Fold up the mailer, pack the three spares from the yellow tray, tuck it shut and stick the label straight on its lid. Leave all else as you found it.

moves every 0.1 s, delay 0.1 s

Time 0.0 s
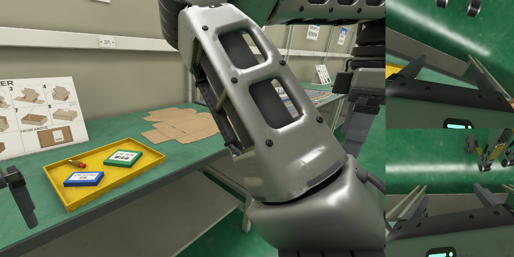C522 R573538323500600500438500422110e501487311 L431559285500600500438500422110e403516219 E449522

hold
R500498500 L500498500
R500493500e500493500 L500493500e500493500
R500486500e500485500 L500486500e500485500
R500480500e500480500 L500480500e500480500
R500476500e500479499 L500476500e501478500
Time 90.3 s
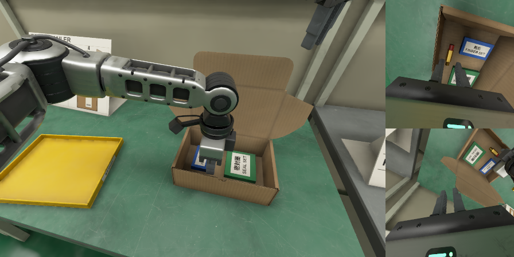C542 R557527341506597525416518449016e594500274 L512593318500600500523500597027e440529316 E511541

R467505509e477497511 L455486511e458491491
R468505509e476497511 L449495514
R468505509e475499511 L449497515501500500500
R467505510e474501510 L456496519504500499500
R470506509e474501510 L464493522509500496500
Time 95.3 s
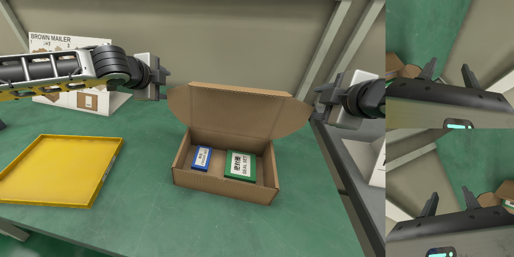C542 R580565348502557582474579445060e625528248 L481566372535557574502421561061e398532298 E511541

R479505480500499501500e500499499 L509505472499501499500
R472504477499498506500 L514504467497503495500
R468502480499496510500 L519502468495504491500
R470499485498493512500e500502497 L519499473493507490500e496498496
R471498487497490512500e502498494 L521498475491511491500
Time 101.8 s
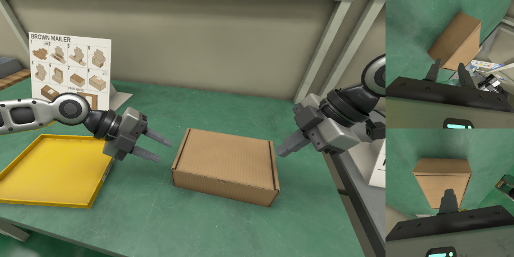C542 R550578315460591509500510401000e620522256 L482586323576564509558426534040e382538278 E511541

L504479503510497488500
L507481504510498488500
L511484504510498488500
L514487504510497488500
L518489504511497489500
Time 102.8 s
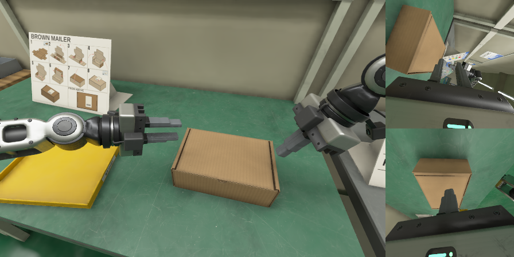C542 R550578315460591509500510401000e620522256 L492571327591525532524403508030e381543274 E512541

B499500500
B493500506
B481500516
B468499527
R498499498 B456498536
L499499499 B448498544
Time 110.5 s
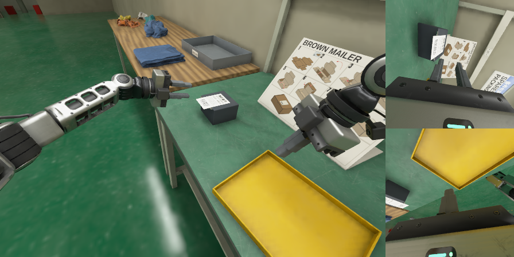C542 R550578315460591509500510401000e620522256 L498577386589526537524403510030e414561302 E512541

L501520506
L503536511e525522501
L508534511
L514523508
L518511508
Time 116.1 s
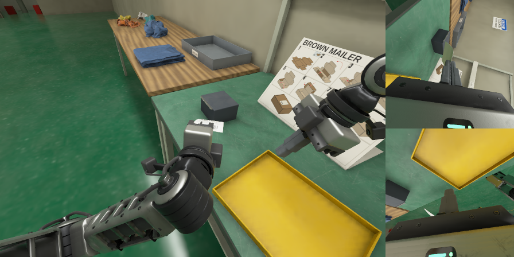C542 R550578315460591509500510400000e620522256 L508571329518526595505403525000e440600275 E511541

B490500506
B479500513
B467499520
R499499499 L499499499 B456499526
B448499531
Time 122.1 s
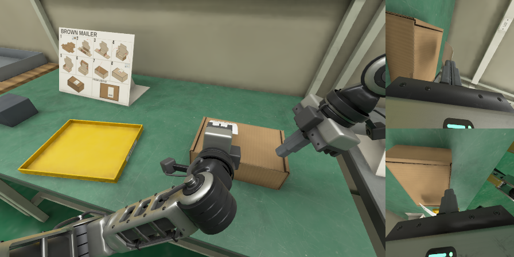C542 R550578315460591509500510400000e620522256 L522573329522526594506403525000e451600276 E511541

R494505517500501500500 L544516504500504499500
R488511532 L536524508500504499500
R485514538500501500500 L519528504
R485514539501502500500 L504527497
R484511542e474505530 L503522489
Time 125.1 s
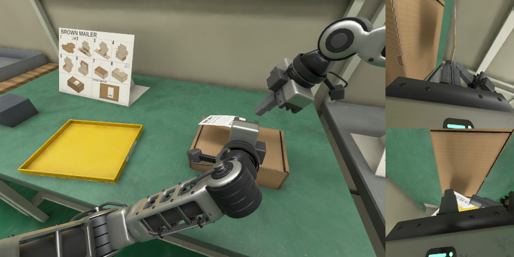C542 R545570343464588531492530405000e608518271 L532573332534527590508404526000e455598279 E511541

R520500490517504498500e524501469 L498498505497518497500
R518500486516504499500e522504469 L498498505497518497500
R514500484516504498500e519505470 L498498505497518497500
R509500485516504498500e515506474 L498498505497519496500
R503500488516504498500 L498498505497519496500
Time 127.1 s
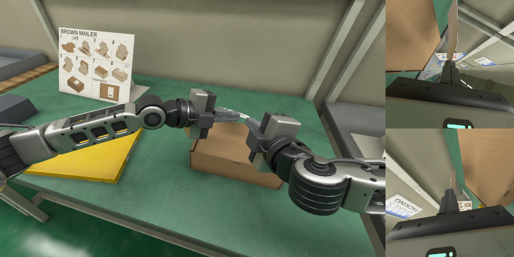C542 R536570334487526596483594472000e612541268 L530570339594524525517405528000e411563300 E511541

R497504504498506510500
R497505509499504507500e491504508
R498504514500502502500
R498504516
R499504516
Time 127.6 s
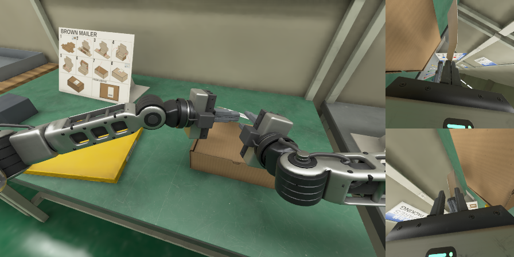C542 R534572339491527596471591472024e609543272 L530570339594524525517405528000e411564300 E511541

R499503512
R500502508
hold
hold
R500500499500500500476
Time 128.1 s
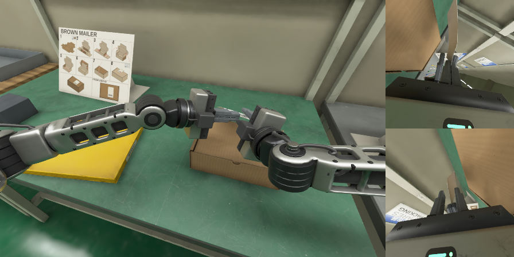C542 R534573344491527596471591472024e607544273 L530570339594524525517405528000e411563300 E511541

R500500500
hold
L500499500
hold
hold
L500499500500500500514
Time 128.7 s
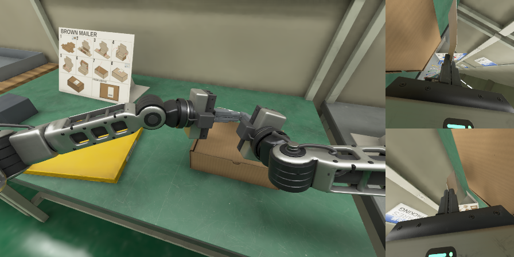C542 R534573344491526596471591472000e607544273 L530570339594525525517406528000e411563300 E511541

hold
hold
R500500500
hold
hold
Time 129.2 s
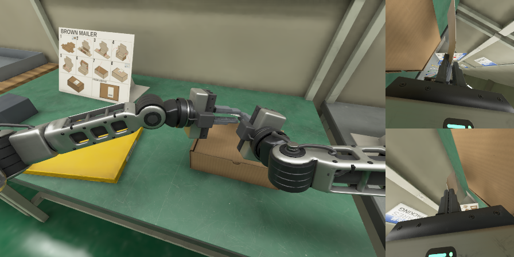C542 R534573344491527596471591472000e607544273 L530570339594525525517406528014e411563300 E511541

L498499497
L489495488
L482491482498500501500
L484493486494499505500
R501500499 L489497494490497510500
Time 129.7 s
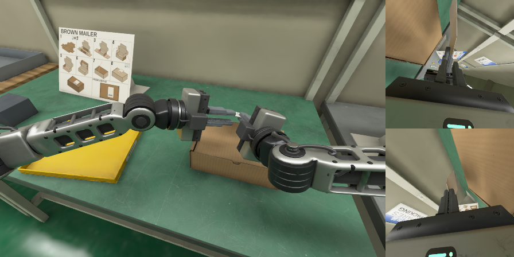C542 R534573344491527596471592472000e608544273 L524567334593529525520407532014e405561297 E512541

R502501497500502497500 L491498498488496512500
R503502494500504495500 L491498499488497512500
R503502493499505495500 L492499499488497511500
R503502493499505495500 L493500501488497512500
R503502493500505495500 L495502503488497512500
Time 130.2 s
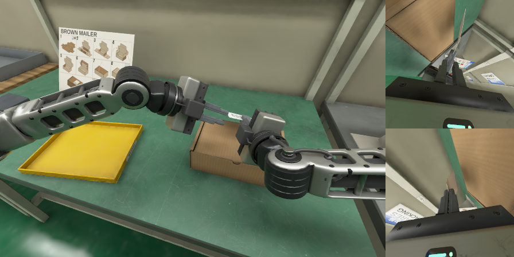C542 R535574341499528596476593473000e605544275 L519567333582554521536424554014e407554301 E511541

R503502493500505495500 L496504505488496512500
R503502493500505495500 L497506507488496512500
R503502493499504495500 L499506508488497511500
R503502493499504495500 L499507508488497511500
R504502493500505495500 L499507508488496512500
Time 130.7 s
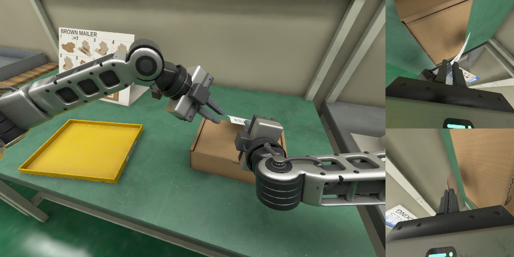C542 R537575337510528596483595474000e602545277 L517570337566574511546448571014e415548307 E511541

R503503493500505495500 L499506509489496512500
R503502494499505495500e492498507 L500506509489497512500
R503502494499505495500 L499507509488497512500
R503502493500505495500 L499507509488496512500
R504503493500505495500 L499507508488496511500
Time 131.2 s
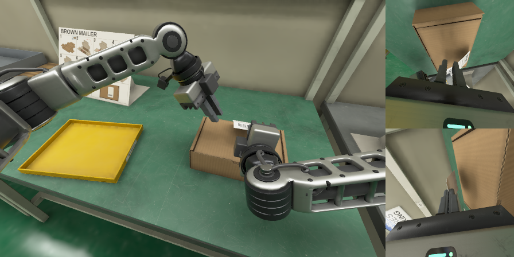C542 R539576333521527594489596475000e598545280 L517573341549587498550474583014e425544312 E511541

R503502494500504496500 L500505507490497510500
L500503504495499506500
R500500499 L500501501
hold
hold
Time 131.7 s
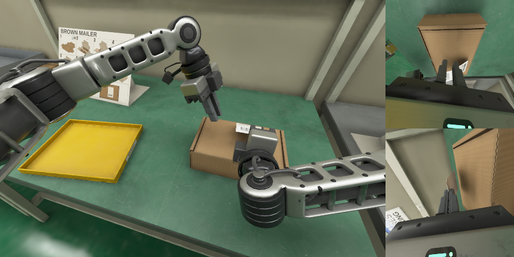C542 R540577331526526593493597475000e596546282 L517575343539591489549490586014e434541315 E511541

R499507498 L513503500500500500486
R497514495500501499500 L525506499
R497521493 L530508498
R498524493500500500500 L529509498
R498522494 L528513496e522501500
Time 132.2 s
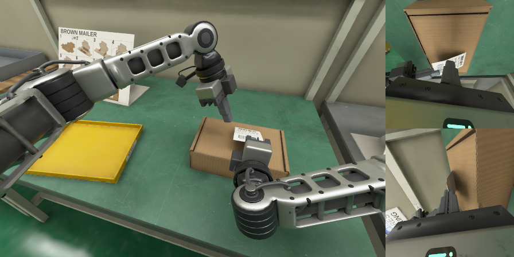C542 R539584329527526593493597475000e594550282 L527577343539591488550490586000e442542315 E511541

R499517496 L526516495
R499509497 L523518495
L520519495
L512512497
hold
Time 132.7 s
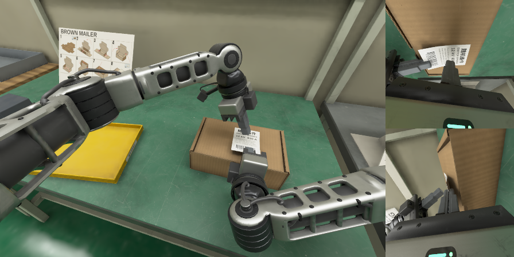C542 R538590328527526593493597475000e592555281 L540587340539591488549490586000e454545315 E511541

hold
hold
R500500500500500500514 L500508499
L500516499
R500500499 L499516499
R500499499 L500511500
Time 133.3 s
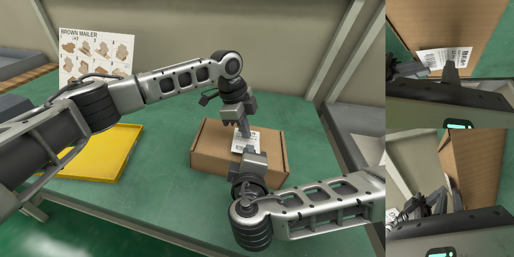C542 R538590328527525593493597476014e593555281 L540592340539591488549490586000e454548314 E512541

R500498499 L500506500
R500498498 L500505500500500500500
R497498489
R493497481e492503504
R492493489
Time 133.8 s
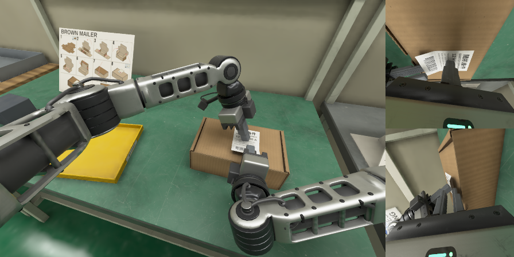C542 R538589325527526593493597475014e592555282 L540592340540591489549489586000e454548314 E511541

R494490504
R500498515
R505508520
R505515514
R502517505 L501505502
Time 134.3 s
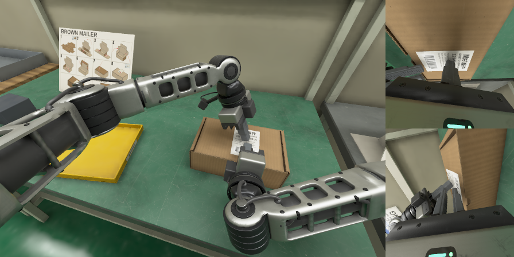C542 R536587327527526593493597475014e591554283 L540592340540591489549489586000e454548315 E511541

R500511500 L504505514
L510504526
L518504526
L523504514
L516505494
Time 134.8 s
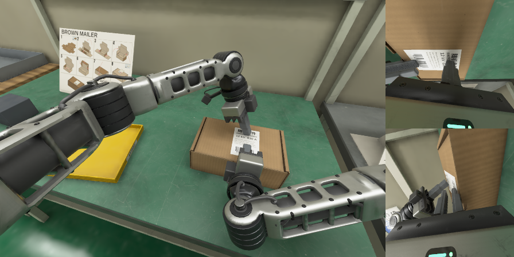C542 R537590329527523593493597478012e591556283 L544592348539591488550491586000e463546314 E511541

L505505475e482506503
L496505465e472507505
R500509501 L491505465
L482504477
L473504490
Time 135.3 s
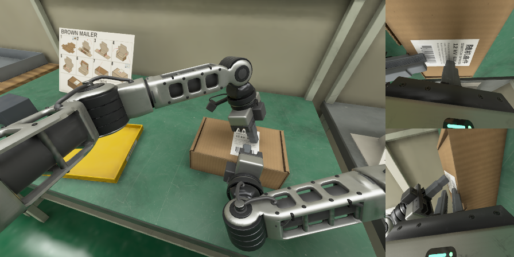C542 R537590329527523593493597478012e591556283 L545592337540591490549488586000e457548315 E511541

L471504506
L475503517
L487503528
L500503535
L508504538
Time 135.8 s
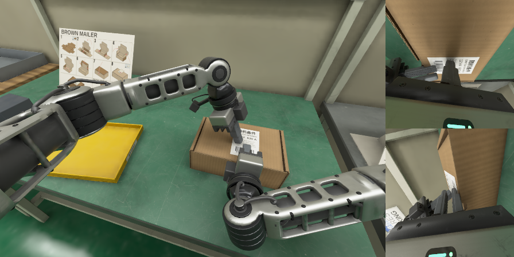C542 R537590329527523593493597478012e591556283 L534592342540591488550490586000e450548315 E512541

R500506500 L509502536
R504491501 L501490525
R508476502e511479500 L493478514
R506476501e508482500 L493480504
hold
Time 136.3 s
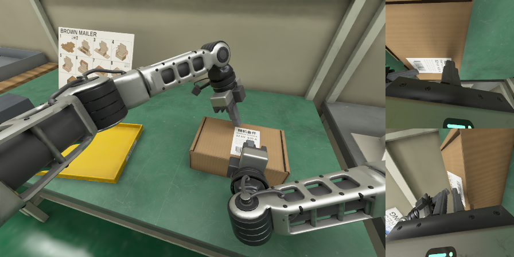C542 R539583329527525593493597476014e594550282 L534586353539591488549490586000e457543315 E511541

L500500500
hold
R503499501500500500536 L497499499500500500540
R519494507 L482494498500500500540
R536490513 L466488496500500500540e462496503
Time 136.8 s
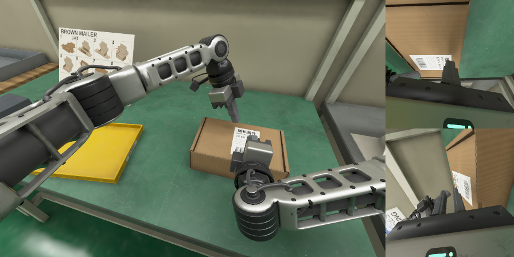C542 R540582330526526593493597475047e597549280 L533585353539591489550489586022e453543315 E512541

R543488514 L459485495500500500513
R544487514 L458484495
R545487515e532480468 L458484495
R545488515e527481468 L458485495
R544488515 L458485495
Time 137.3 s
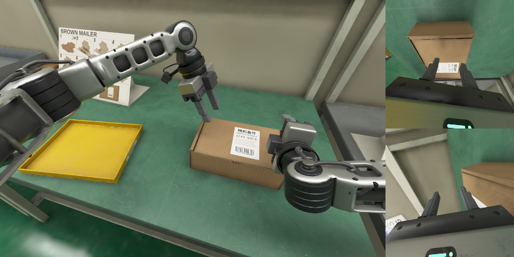C542 R564575338527526593493597475050e616538263 L510577350539591489549489586050e430541314 E511541

R544488515 L459485495500501500500
R544487515 L459485495
R541488513 L462486496
R526493508 L476491498
hold
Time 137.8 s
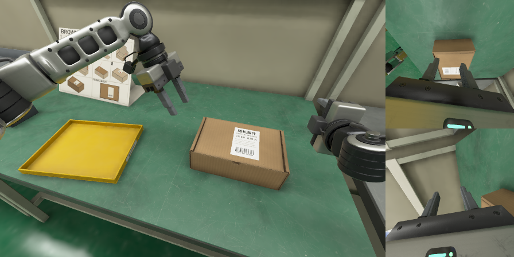C542 R586569345527526593493597475050e624534250 L490569348540591489550488586050e416540309 E511541

hold
hold
hold
hold
hold
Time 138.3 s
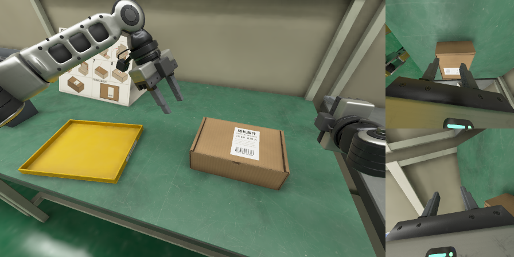C542 R588569346527526593493597475050e625534249 L488569348539591489550489586050e414539308 E511541

hold
hold
hold
hold
hold
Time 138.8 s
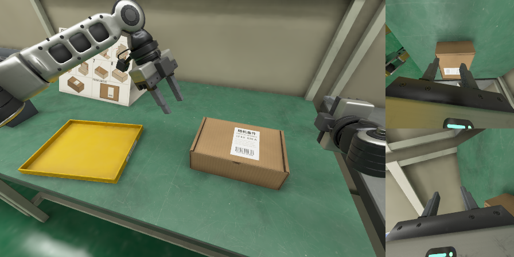C542 R588569346527526593493597475050e625534249 L488569348539591489550489586050e414539308 E511541

done
